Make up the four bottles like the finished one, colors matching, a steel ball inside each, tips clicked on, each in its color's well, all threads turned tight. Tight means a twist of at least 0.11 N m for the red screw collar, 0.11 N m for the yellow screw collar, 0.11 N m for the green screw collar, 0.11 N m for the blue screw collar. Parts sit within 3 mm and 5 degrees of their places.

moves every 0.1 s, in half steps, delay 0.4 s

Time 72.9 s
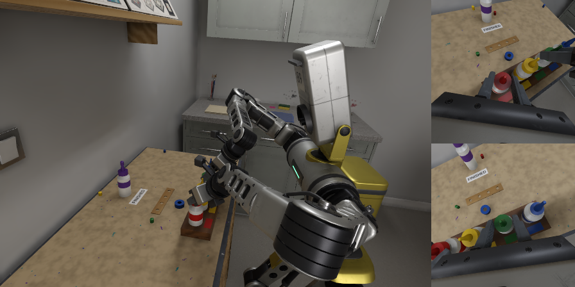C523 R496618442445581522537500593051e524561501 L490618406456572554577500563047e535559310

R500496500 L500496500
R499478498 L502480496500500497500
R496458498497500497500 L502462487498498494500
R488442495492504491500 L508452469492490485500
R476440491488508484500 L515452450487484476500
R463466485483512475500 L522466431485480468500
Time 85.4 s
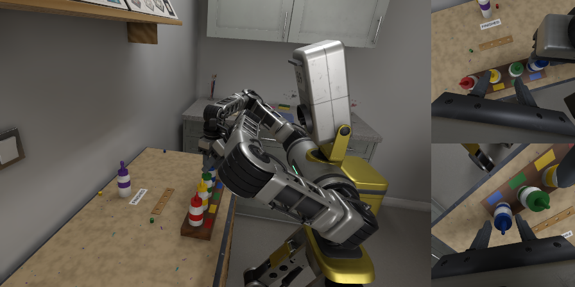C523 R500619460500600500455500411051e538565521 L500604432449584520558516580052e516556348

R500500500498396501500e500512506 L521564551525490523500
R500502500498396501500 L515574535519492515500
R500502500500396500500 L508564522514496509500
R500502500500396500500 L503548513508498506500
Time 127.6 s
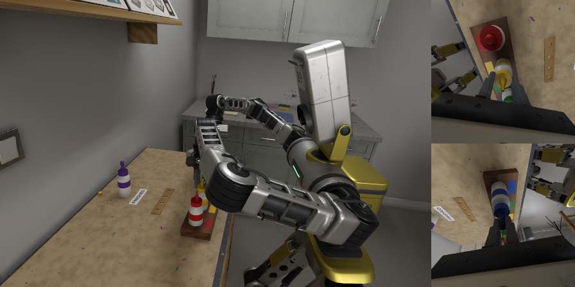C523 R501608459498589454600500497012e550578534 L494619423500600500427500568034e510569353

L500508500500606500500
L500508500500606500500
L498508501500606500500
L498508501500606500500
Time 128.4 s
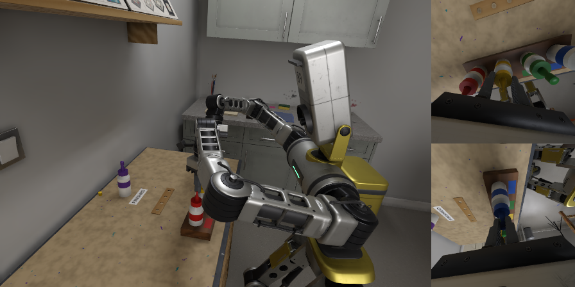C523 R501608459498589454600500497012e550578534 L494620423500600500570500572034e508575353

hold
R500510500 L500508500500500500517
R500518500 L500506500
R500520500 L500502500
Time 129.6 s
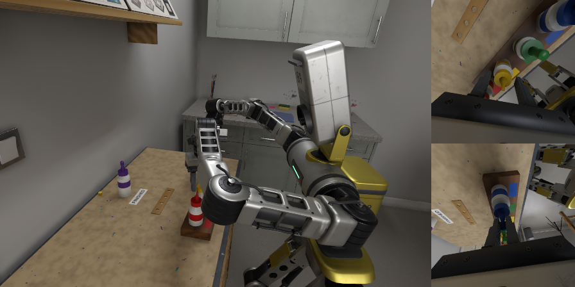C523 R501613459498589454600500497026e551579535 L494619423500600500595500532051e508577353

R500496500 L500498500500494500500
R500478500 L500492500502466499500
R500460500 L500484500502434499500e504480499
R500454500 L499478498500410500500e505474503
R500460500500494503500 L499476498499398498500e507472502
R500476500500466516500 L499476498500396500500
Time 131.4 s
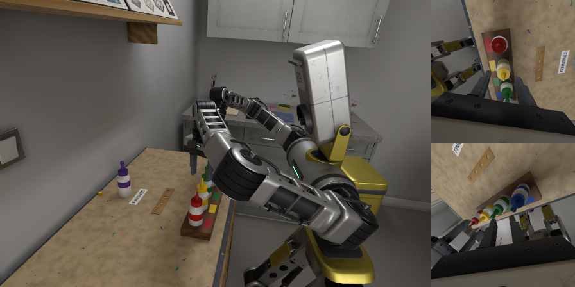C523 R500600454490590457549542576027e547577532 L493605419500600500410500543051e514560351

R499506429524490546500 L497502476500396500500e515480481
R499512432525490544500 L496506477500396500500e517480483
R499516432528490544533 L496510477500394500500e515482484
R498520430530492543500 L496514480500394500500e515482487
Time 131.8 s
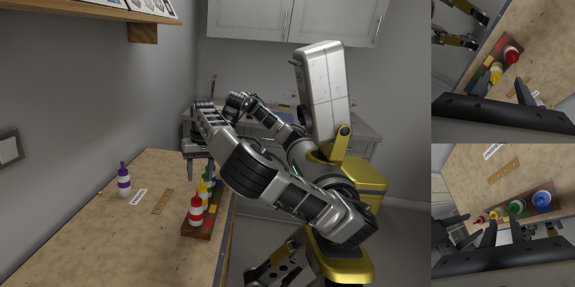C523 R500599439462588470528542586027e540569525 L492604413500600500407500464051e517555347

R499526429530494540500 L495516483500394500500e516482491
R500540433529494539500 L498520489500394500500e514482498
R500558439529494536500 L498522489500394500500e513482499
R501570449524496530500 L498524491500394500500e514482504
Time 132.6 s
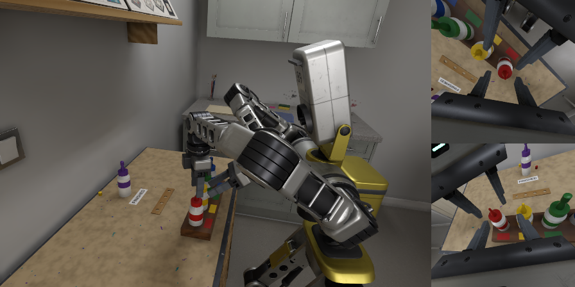C523 R500613409417556494499509600060e522552477 L491610405500600500540500408051e524547342

R472522498 L500524500500400500500
R463520500 L500518500500418500500
R462520499 L499514498500438500500
R465518499 L500508497500462500500
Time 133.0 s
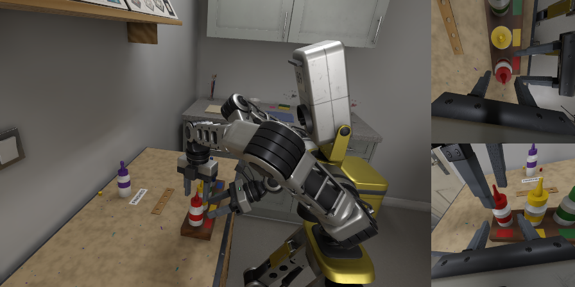C523 R500625404412547498497500600060e519557458 L491616404500600500594500465051e526543344

R473514500 L500504500500482500500
R484510500
R492504499500500500479
hold
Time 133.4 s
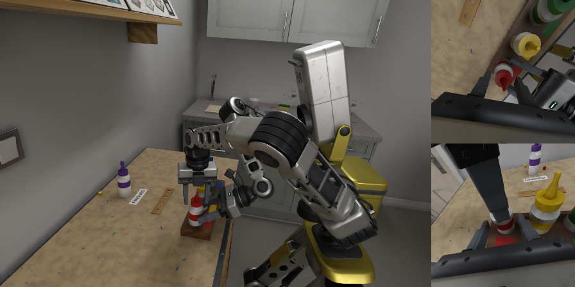C523 R492630404412547498497500600060e518560458 L490619404500600500598500521051e529540348

hold
hold
hold
R500500500500500500496
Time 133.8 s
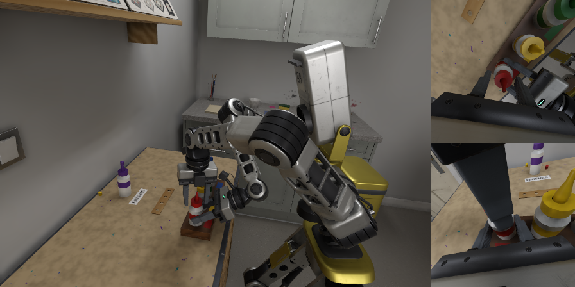C523 R488631404412547498498500600044e517562459 L490620404500600500597500526051e529539349

hold
hold
L500500500500500500479
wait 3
L500502500500508500500
L500504500500522500494
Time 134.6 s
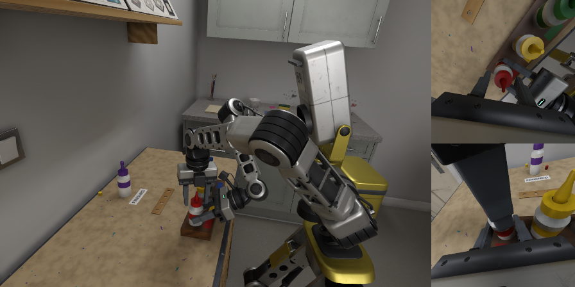C523 R488631404412547498498500600042e517562459 L490620404500600500597500525043e529539348

L500506500500550500500
L500506500500582500500
L499506498500600500500e481522482
L499506498500606500500
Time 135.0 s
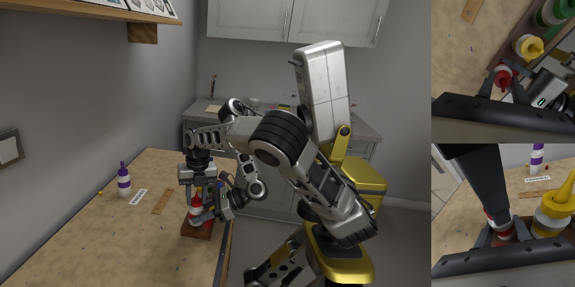C523 R488631404412547498498500600042e517562459 L491620404500600500597500523035e529540348

L499506498500606500500
L499506498500606500500
L497506500501608502500
L497506500501608502500
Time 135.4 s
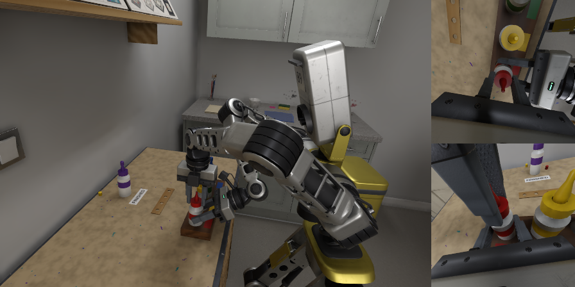C523 R488631404412547498498500600042e517562459 L491620404500600500595500469035e526543345

L497506500501606502500
L497506500501606502500e489522491
L498506501501608502500
L498506501500608503500
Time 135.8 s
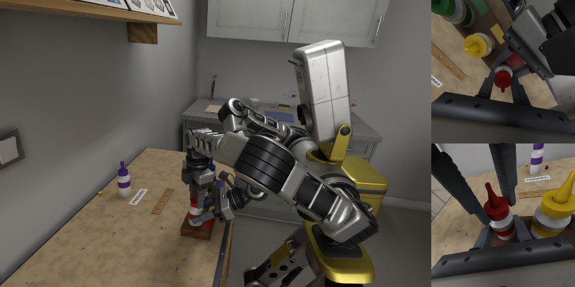C523 R488631404412547498498500600042e517562459 L491620404501600500544500410035e522550341

L498506501500608500500
L498506501500608500500
L498504501500608500500
L498504501500608500500e492520497
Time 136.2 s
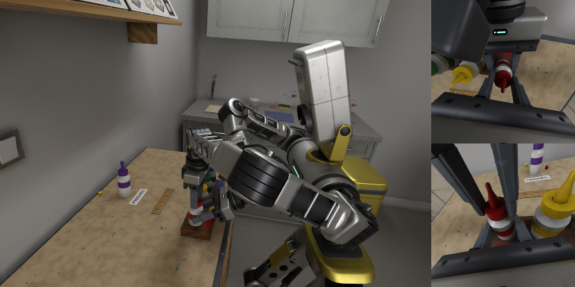C523 R488631404412547498498500600042e517562459 L491620404500600500465500406035e519555338

L498504501501606502500
L498504501501606502500
L498504501500608500500
L500504503500608500500e493516501
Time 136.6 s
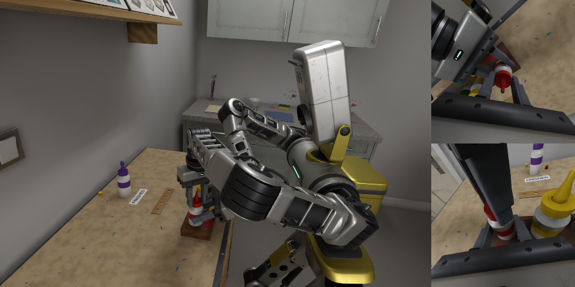C523 R488631404412547498498501600042e517562459 L491620404500600500408500461035e516561337

L500504503501608502500
L500504503501608502500
L498502501501608502500
L500502500501606502500e496514498
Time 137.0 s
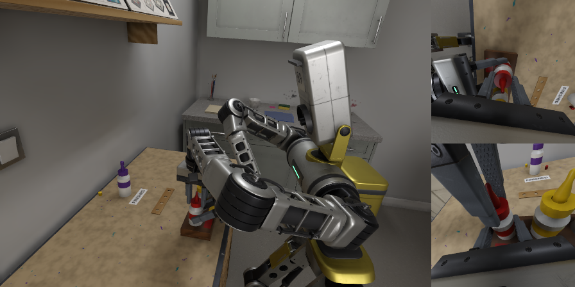C523 R488631404412547498498500600042e517562459 L491620404501600500408501539035e515565336

L501502502500608500500
L501502502500608500500
L500502500500608500500
L500502500500608500500e496512501
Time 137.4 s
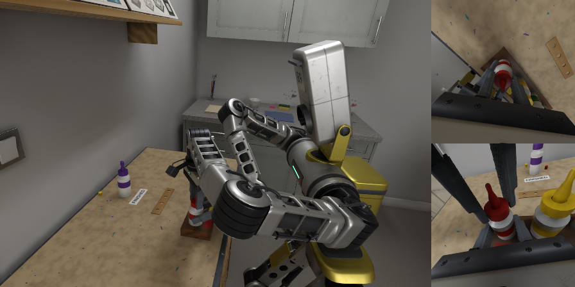C523 R488632404412547498498500600043e517562459 L490620404500600500464500593036e513569336

L500502500500590500500
L500502500500562500500
L500502500500536500500
hold
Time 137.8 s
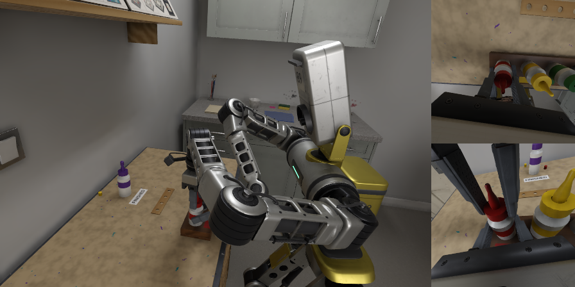C523 R488631404412548499499500600044e517562459 L491621404500600500543500590035e512573336

hold
hold
hold
R502500499500498500516 L500500497500502500516
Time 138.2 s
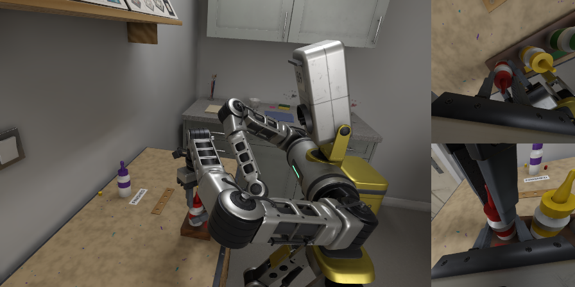C523 R488631404412547499498500600044e517562459 L491621404500600500580500560036e512574336

hold
hold
hold
hold
L498496501
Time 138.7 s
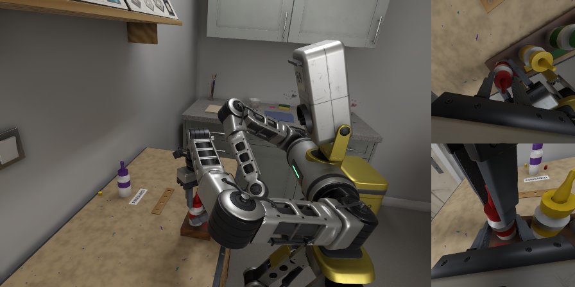C523 R488631404412547499498500600060e517562459 L491621404500600500581500559050e512574336

L498490501500494500500
L501484502500464500500
L501480502500430500500
R511494501 L500476500500408500500
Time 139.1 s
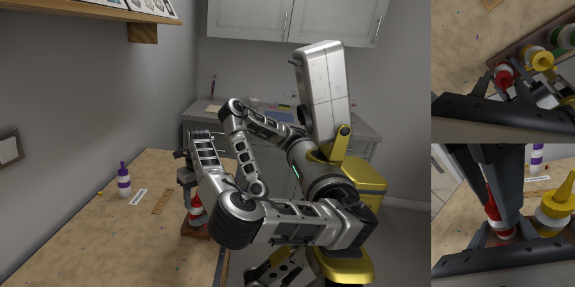C523 R488631404412547498498500600060e517562459 L491621404500600500581500559051e512574335

R524486500 L500474500500396500500e510468502
R537480500 L500474500500392500500e511464504
R543480500 L500472503500392500500e511468506
R535482501 L501474504500392500500e511470506
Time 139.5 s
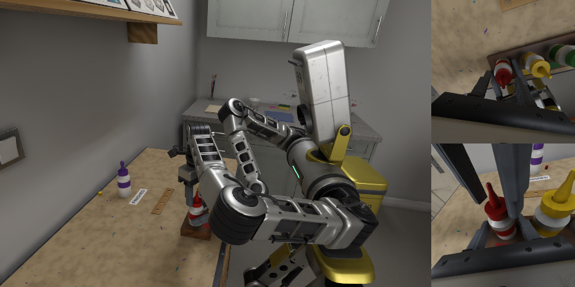C523 R489631404412547498498500600060e517562459 L491617404500600500555500584051e512572336

R525482502 L502474506500390500500e512468508
R511472504 L502474509500390500500e512468511
R499454508 L502476511500392500500e512468514
R492432518 L502482517500392500500e511468519
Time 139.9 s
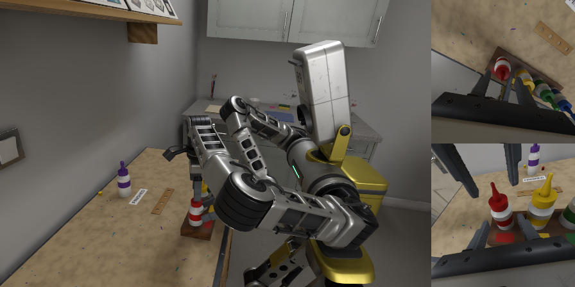C523 R497627404412547498498500600060e518559458 L490611405500600500476500597051e514565337

R490418525 L503486521500390500500e511470522
R486422536 L505490524500390500500e511472525
R483438547 L507494526500392500500e512472526
R479474555 L505498527500392500500e512474526
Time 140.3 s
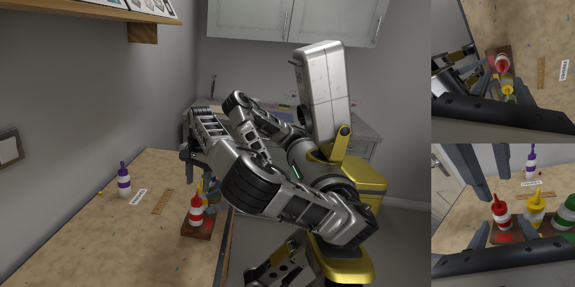C523 R498619406412548498498500600060e520555460 L491606407500600500412500548051e517558339

R478516557 L505500527501392502500e514474528
R483558544 L504504526500390500500e515474529
R490584528 L504508523502390499500e515476529
R495592512 L504512523500392500500
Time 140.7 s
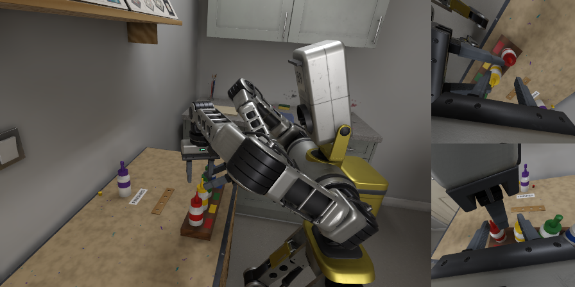C523 R495604415412547498498500600060e525547476 L492604412500600500405500468051e519551345

R498588501 L503514521500392500500
R502568499 L503518519500392500500
R500546500 L505522514500390500500
R500524500 L505524512500390500500e521478527
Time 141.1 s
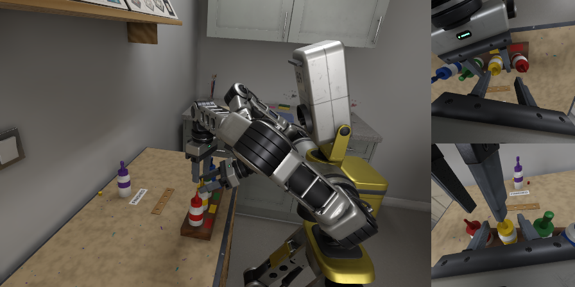C523 R492615423412547498498500600060e522553484 L493605417500600500451500413051e523546352

R500510500500500500479 L502524509500392500500e522478528
L500526506500392500500e522480528
L501526504500392500500
L501526504500392500500
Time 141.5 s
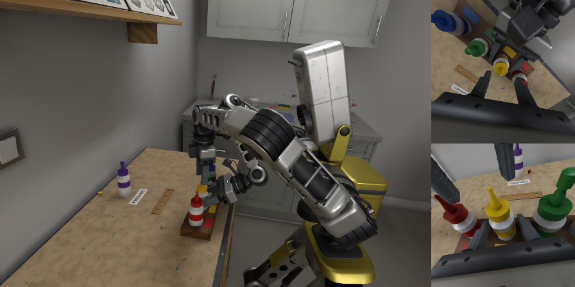C523 R492631423412547498498500600060e516562478 L494609422500600500541500409051e526542358

L500526503500396500500
R500500500500500500496 L500522500500414500500
L500514500500436500500
L500508500500462500500
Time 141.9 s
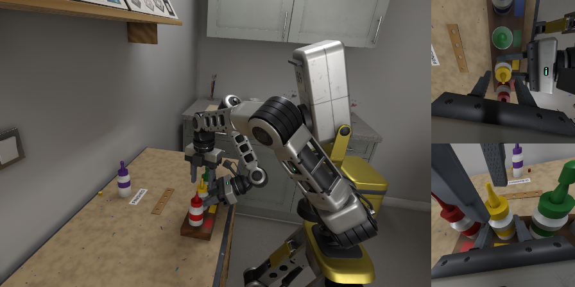C523 R492631423412547498498500600042e516563477 L494615423500600500595500469051e530537365

L500504500500482500500
hold
hold
hold
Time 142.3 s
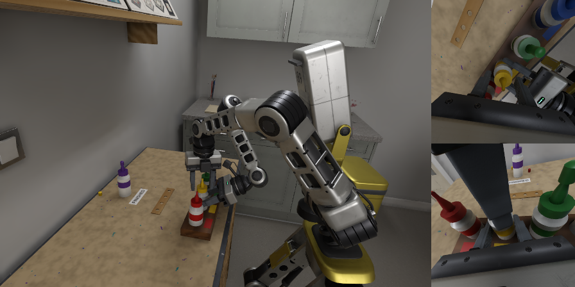C523 R492631423412547498498500600042e516563477 L494619423500600500597500524051e534535371

hold
hold
L500500500500500500479
hold
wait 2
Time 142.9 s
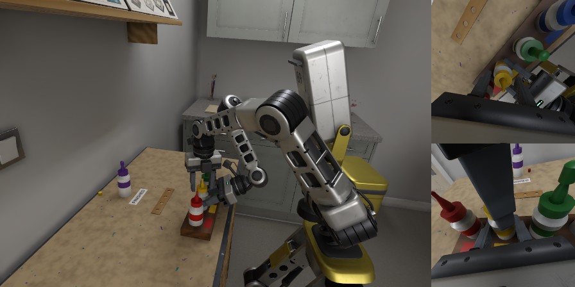C523 R492631423412547498498500600042e516563477 L494620423500600500595500531051e535535372

L500502500500508500500
L500506500500522500500
L500506500500550500500
L500508500500584500500
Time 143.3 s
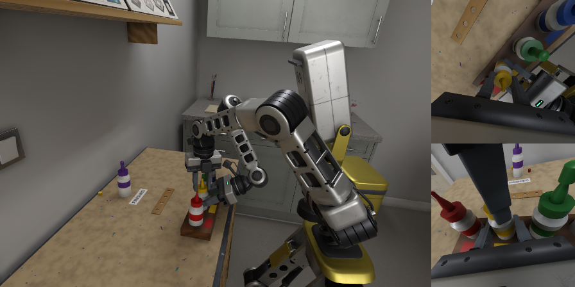C523 R492631423412547498498500600042e516563477 L494620423500600500595500531034e535535371

L500508500500604500500
L500508500500608500500
L499508498500610500500
L497506500500610500500
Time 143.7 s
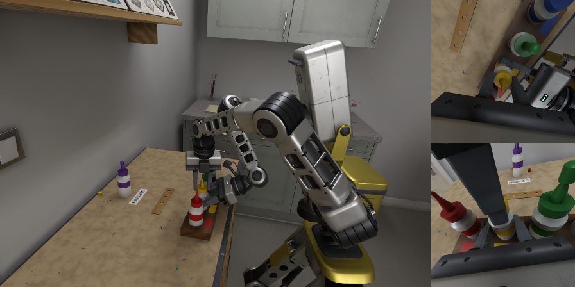C523 R492631423412547498498500600042e516563477 L494620423500600500600500504034e533536370

L497506500500610500500
L497506500500610500500e476526481
L498506501500610500500
L498506501501610502500
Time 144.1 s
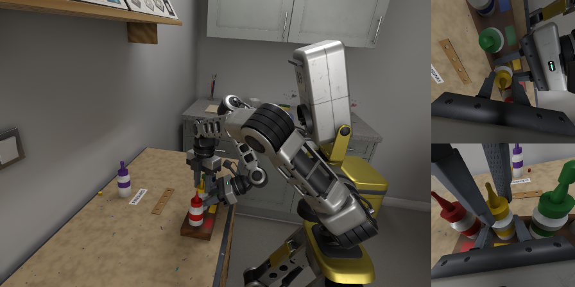C523 R492631423412547498498500600042e516563477 L494620423500600500571500430034e527541364

L498506501501610502500
L498506501500610500500
L498506501500612500500e484528490
L498506501502612499500
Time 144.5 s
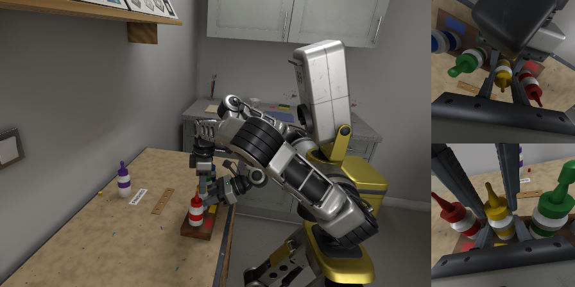C523 R492631423412547498498500600042e516563477 L494620423500600499497499400034e521546359

L498506501500610500500
L500506503500610500500
L500506503500610500500e486524496
L500506503500610500500
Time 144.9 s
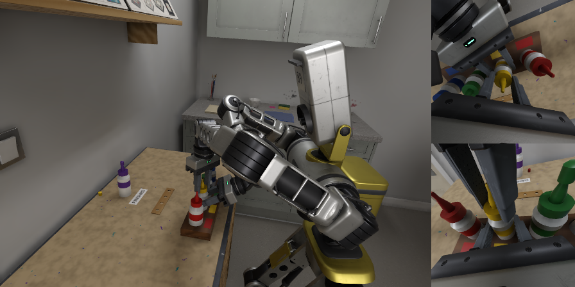C523 R492631423412547498498500600042e516563477 L494620423500600500424500435034e517553356

L500506503500610500500
L500506503500612500500
L500504503500612500500e492522497
L501504502500612500500
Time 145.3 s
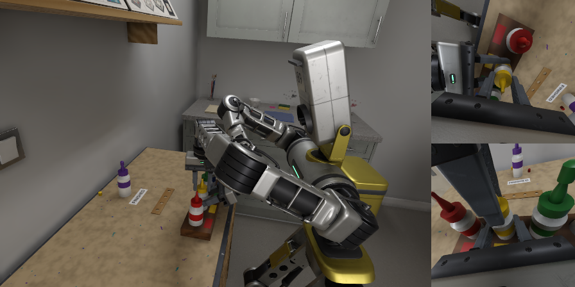C523 R492631423412547498498500600042e516563477 L494620423500600500401500512034e514558354

L501504502502610499500
L500504500500612500500
L500504500500612500500e493518498
L501502502500612500493
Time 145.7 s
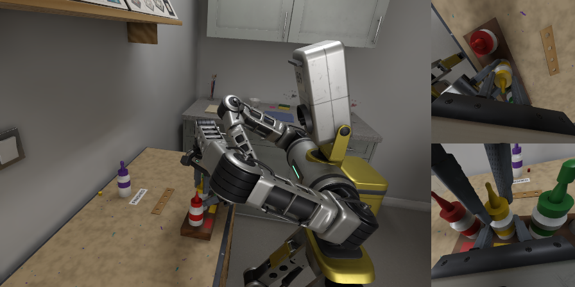C523 R492632423412547498498500600042e516563477 L494620423500600500442500581035e512563353

L500502500500612500504
L501502502500610500500
L500502500500594500500
L501502502500562500500e499504498
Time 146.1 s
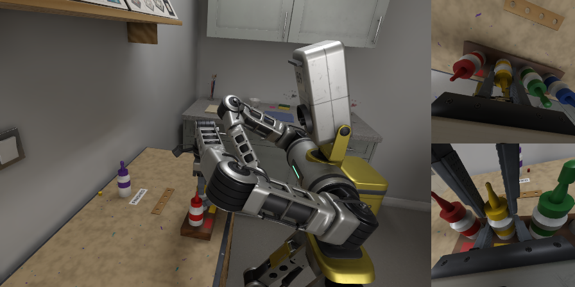C523 R492631423412547499498500600043e516563477 L494621423500600500521500598036e510568353

L501500502500532500500
L500500500500516500500
hold
hold
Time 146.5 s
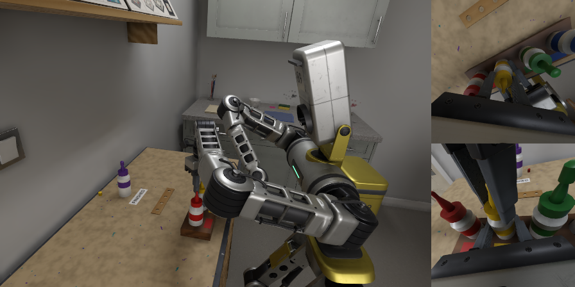C523 R492631423412547499498500600043e516563477 L494621423500600500581500559035e509572353

R500500500500498500517 L501500502502500499516
hold
L500500500
hold
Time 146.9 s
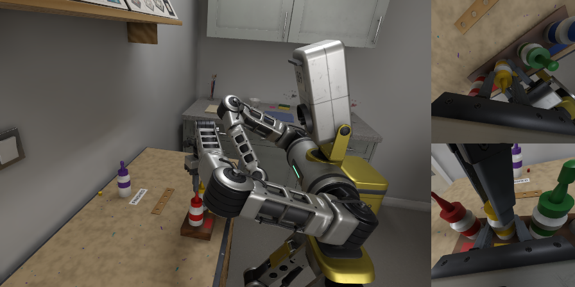C523 R492631423412547499499500600043e516563477 L494621423500600500586500551035e509572353

hold
L500496500
L499488498
L500470497
R500496500 L501454492500498500500
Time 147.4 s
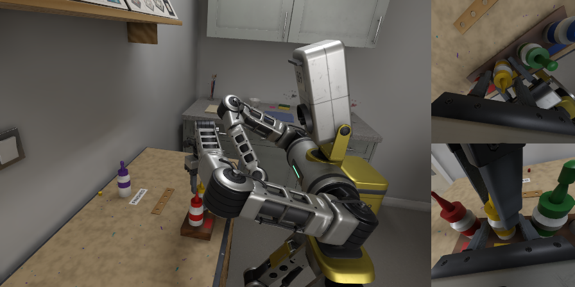C523 R492631423412547498498500600060e516563477 L494621423501600500586499551051e509572353

R500476500 L498440473500492500500
R502452499 L493434453500486500500
R502426499 L493452429500478500500
R500408503 L492476409500472500500
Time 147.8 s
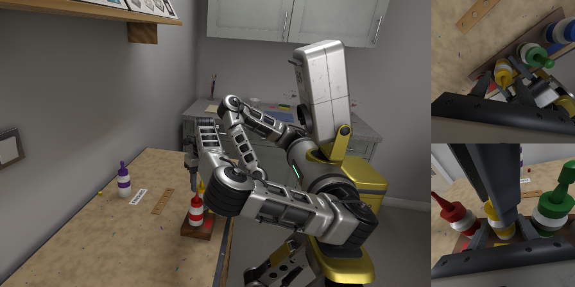C523 R492631423412547498498500600060e516563477 L494617423500600500586499551051e509570353

R499404514500500494500 L491492399500468500500e526496414
R498410528499500487500 L490498397498468501500
R498434558500500476500 L490500400499468498500
R496462583501500467500 L490500400499468498500
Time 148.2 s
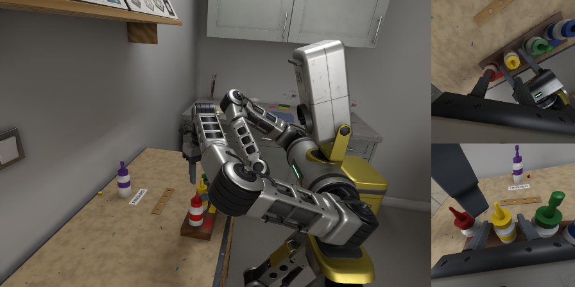C523 R492621423412547498498500600060e520556481 L493605413500600501580500560051e512565345

R495484597500500460500e569526615 L489500403499470498500
R496498602500500457500 L492498409500472500500
R497506606500500457500 L493500429500478500500
R497508606502500456500 L495500454497486500500
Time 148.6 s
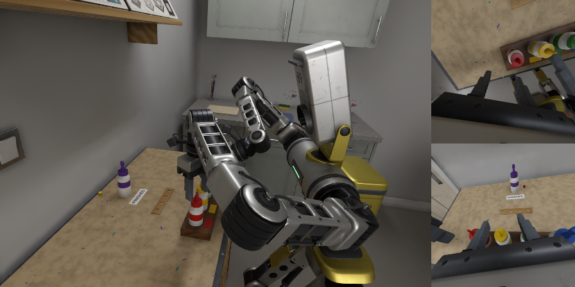C523 R492603430417556498498500600060e532548499 L491604390500600501563500578051e519566326

R499510605503500458500 L496500477497492500500
R500510606503500458500e533530535 L498500489
R500510606502500456500
R500508603502500456500
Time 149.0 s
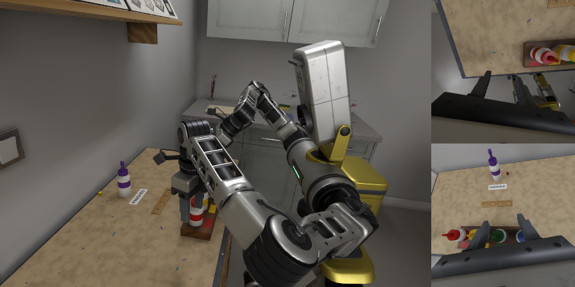C523 R490601452438579498498501600060e546557523 L490604371500600501545499589051e527570312

R500508601501500459500
R499504594502500463500
R501504574503500470500
R500502548503500479500e492494494
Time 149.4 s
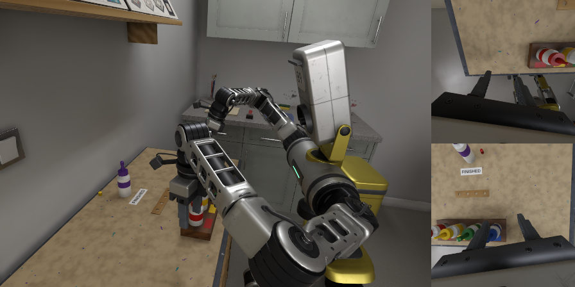C523 R490603476467595498498501600060e553565531 L489604367500600500542500591051e528570310

R498502525
R499500511502500496500
hold
hold
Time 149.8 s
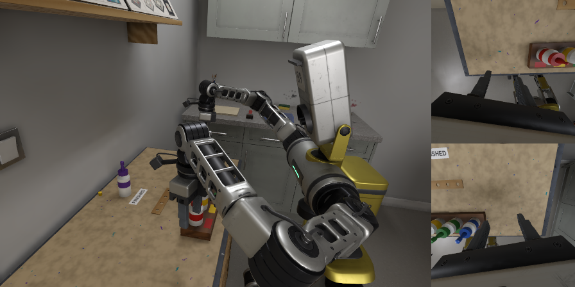C523 R490604496495600499498501600060e552568532 L489604368500600500542500591051e528570310

hold
B500500497
B500500486
B500500472
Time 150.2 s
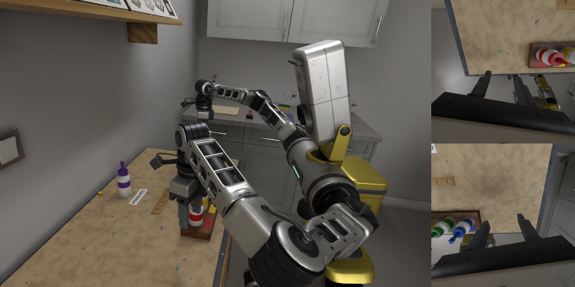C523 R490604499501600499498501600060e552567532 L489604368500600500542500591051e528570310

R501500502 B500500458
R503500503 L500500503 B500500446
B500500437
B500500432
